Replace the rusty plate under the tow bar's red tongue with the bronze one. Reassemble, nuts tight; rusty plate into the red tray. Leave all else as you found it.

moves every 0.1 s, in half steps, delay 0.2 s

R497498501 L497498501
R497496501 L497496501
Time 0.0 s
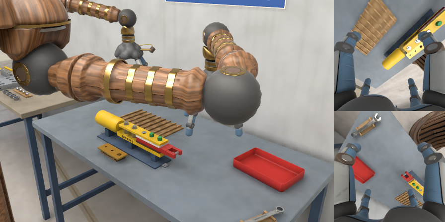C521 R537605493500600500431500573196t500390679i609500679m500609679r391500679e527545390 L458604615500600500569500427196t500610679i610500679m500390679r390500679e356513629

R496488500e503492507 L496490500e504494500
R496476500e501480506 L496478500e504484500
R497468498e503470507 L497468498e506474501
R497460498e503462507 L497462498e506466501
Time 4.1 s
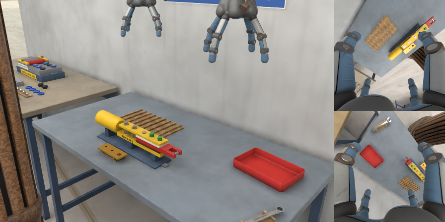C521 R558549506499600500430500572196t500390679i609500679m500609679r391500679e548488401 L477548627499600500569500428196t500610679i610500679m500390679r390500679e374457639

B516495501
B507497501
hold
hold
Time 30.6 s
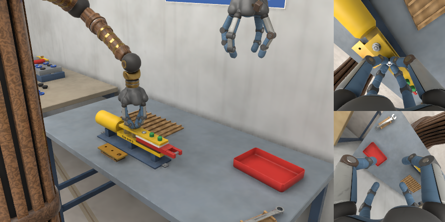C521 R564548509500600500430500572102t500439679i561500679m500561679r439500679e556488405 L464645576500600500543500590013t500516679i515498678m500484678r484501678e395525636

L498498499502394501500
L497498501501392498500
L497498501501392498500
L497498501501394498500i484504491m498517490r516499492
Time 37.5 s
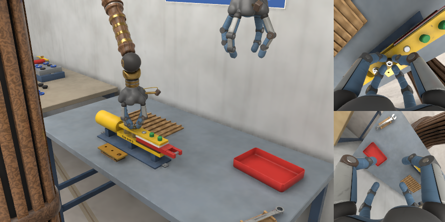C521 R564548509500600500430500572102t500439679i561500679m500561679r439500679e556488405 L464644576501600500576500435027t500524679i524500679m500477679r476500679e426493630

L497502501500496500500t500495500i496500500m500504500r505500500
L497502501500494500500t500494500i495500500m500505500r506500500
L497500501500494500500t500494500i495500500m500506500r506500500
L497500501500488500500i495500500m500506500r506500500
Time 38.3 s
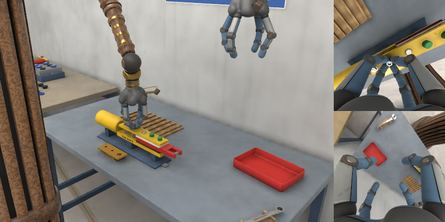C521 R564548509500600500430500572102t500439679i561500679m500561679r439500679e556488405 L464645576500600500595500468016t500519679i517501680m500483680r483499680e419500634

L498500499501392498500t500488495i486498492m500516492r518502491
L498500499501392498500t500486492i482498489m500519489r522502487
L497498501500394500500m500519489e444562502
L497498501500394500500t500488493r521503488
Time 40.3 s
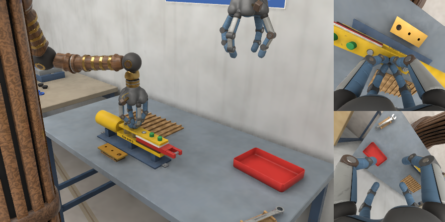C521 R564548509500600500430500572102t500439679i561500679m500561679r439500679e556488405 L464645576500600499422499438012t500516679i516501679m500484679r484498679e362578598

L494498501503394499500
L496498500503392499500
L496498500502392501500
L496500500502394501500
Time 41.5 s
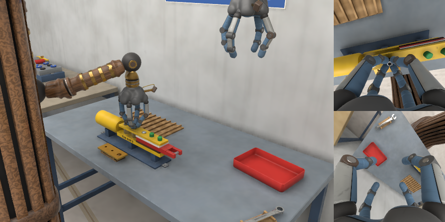C521 R564548509500600500430500572102t500439679i561500679m500561679r439500679e556488406 L464645576500600500599500487012t500516679i515500678m499484679r484499680e365597551

hold
hold
L497496501
L496490500500502500500
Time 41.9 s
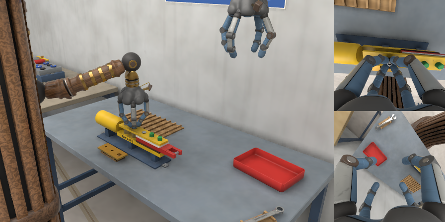C521 R564548509500600500430500572102t500439679i561500679m500561679r439500679e556488406 L464644576500600500600500508012t500516679i515500678m499484679r484499680e366597549

L497478498500504500500e509500501
L496470495500512500500t499490494i486496491m503515491r518505489
L494472487500532500500t499492496i488496493m504513493r516505491
L491478477500554500500t499492496
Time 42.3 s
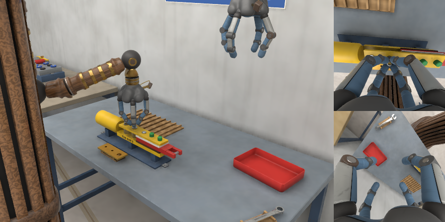C521 R564548509500600500430500572102t500439679i561500679m500561679r439500679e556488406 L464640576500600500600500503012t500516679i515500678m499484679r484499680e366597550

L489488469500572500500t499491495r517505490
L485498464500586500500t499489494i485496492m503515491r519504489
L486502462498592499500t499488494i484496491m503517491r521504488e480486554
L486502462498592499500t499488493i483496490m503518489r521504487
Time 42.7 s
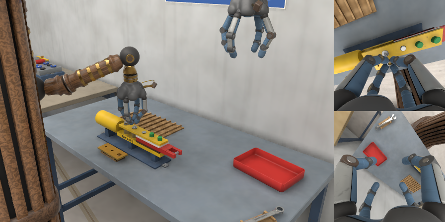C521 R564548509500600500430500572102t500439679i561500679m500561679r439500679e556488406 L462637569500600501588500452013t500517679i516500678m500484679r484499680e362595559

L487502461500590500500m503518490
L487502461499590502500t499488493
L487504461497592501500
L488504464497592501500
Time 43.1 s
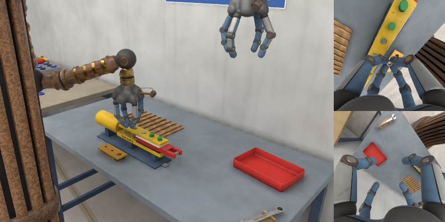C521 R564548509500600500430500572102t500439679i561500679m500561679r439500679e556488406 L460638561500600501536501407012t500516679i516500678m500484679r484499679e359591573

L486502462498590499500
L486502462498590499500
L486502462497592501500
L489506462497590501500
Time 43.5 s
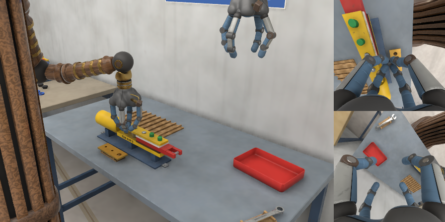C521 R564548509500600500430500572102t500439679i561500679m500561679r439500679e556488406 L458639553500600501474501403012t500516679i516500678m500484679r484499679e360585586

L489520462497588501500
L488538464498586499500
L487562465498584499500
L486580467499582502500e540480523
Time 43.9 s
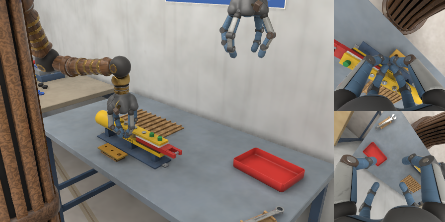C521 R564548509500600500430500572102t500439679i561500679m500561679r439500679e556488406 L456642545500600500418500442012t500516679i516500678m500484679r484499679e368577600

L487586468497578501500e540488509
L489584469498572499500e546488510
L491572477498558499500e543490507
L494558484498538499500e531494501
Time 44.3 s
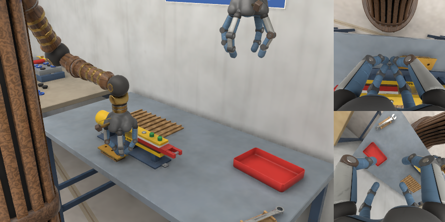C521 R564548509500600500430500572102t500439679i561500679m500561679r439500679e556488406 L454660538499600500400499501012t500516679i516500678m500484679r484499679e377572606

L495542492498518499500e515500495
L497528498t499489494i483497490m504518489
L496518502t499490495i485497492m504516491r518504489
L497510501t499492496i488497493m504513493r516505491
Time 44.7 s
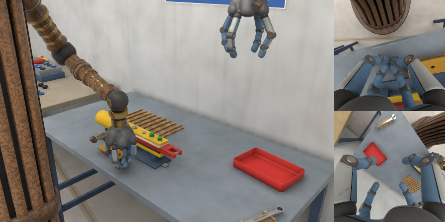C521 R564548509500600500430500572102t500439679i561500679m500561679r439500679e556488406 L453672535499600500403499526012t500516679i516500678m500484679r484499679e385570606

L497504501t499492496i488496493
Lt499492495
Lt499491495
Lt499490495i485496492m503514492r517504490
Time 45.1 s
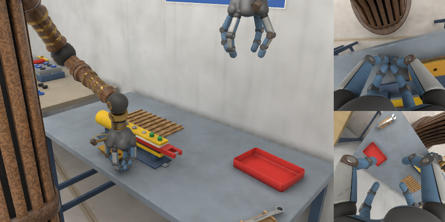C521 R564548509500600500430500572102t500439679i561500679m500561679r439500679e556488406 L453674535500600500403500525013t500517679i516501678m501485679r484499679e384571606

Lt499492496i488497494m502511494r514503493
Lt500497499i496499498m501504498r505501498
Lt500501500i501500500m500499500r499500500
Lt500501500i501500500m500499500r499500500
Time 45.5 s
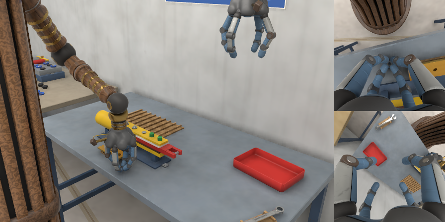C521 R564548509500600500430500572102t500439679i561500679m500561679r439500679e556488406 L453674535500600500403500525013t500517679i516501679m501484679r484499679e384571606

Lt500502500i502499500m500498500r498500500
Lt500502500m500498500r497501500
Lt500506499i506499499m500493499r492501499
Lt500510499i508499499m500489499r489501499
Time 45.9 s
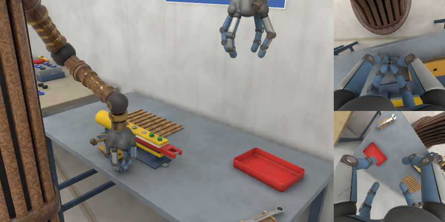C521 R564548509500600500430500572102t500439679i561500679m500561679r439500679e556488406 L453674535500600500403500525017t500519679i519501679m501483679r483499679e384571606

Lt500510499i506500500r491501500
Lt500503500m499495501r496500501
Li501500501m499499501
L498492499t500497500r501500500
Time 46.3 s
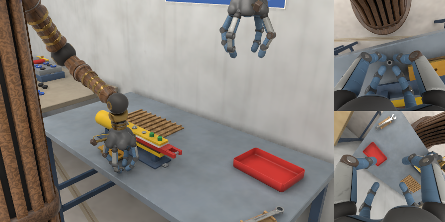C521 R564548509500600500430500572102t500439679i561500679m500561679r439500679e556488406 L453674535500600500403500525036t500529678i525500678m501473678r473500678e384571606

L497484501500502500500t500498500m500501500
L497466505500508500500
L496448509500520500500
L498430522500544500500
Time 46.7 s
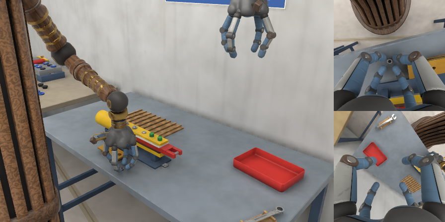C521 R564548509500600500430500572102t500439679i561500679m500561679r439500679e556488406 L453672535500600500404500527034t500526678i526500679m500473679r473500679e384571606

L499418535500568500500
L499414542500582500500
L498416544500588500500
L497422546499592502500
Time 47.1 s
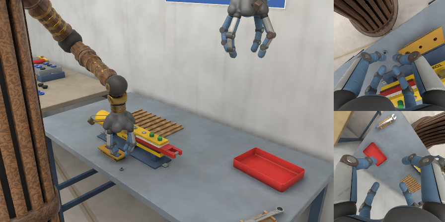C521 R564548509500600500430500572102t500439679i561500679m500561679r439500679e556488406 L453656541500600500421500562033t500526678i526500679m500473679r473500679e390558617

L497430548499594502500
L497450548499596502500e558368540
L497472548500600500500
L498488551500602500500
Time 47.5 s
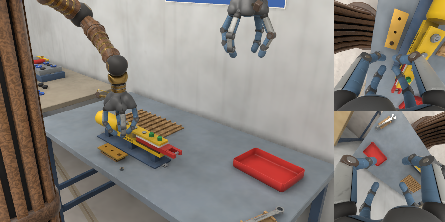C521 R564548509500600500430500572102t500439679i561500679m500561679r439500679e556488405 L453640551500600500481500598033t500526678i526500679m500473679r473500679e402531631

L497494553499602502500
L497496553500602500500
L497496553500602500500
L495496549500594500500e555406481
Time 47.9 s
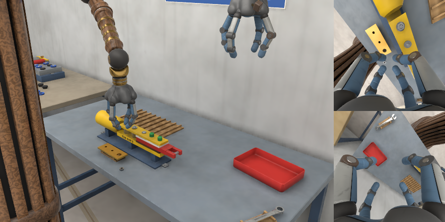C521 R564548509500600500430500572102t500439679i561500679m500561679r439500679e556488405 L453637564500600500565500576033t500526678i526500679m500473679r473500679e415501635

L496496543500584500500e550424478
L498496539500580500500e526450486
L496496540500578500500e493476503
L495498542500578500500e479490510
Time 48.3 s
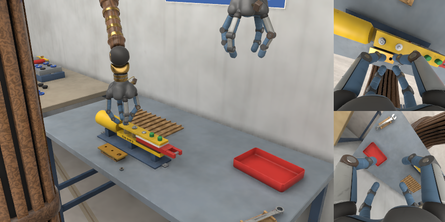C521 R564548509500600500430500572102t500439679i561500679m500561679r439500679e556488405 L453637573500600500597500526033t500526678i526500679m500473679r473500679e423487632

L496500540500578500500e475496513
L497498538500578500500e476498511
L496498536500572500500e480498509
L498506525501554498500e486504507
